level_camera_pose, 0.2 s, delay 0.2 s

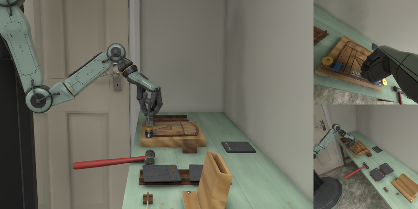R -32 286 1540, 0 100 0, 98 0 -20, 1, tips 21 46 148, 30 62 149, 8 69 150, -14 51 68. Base. Camera 1210, 0 16 99, 100 0 0
R492572635500600500598500480001t500500500i500500500m500500500r500500500 B500500500

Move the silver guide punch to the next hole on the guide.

R492574635500600500598500480000t499508498m500492496
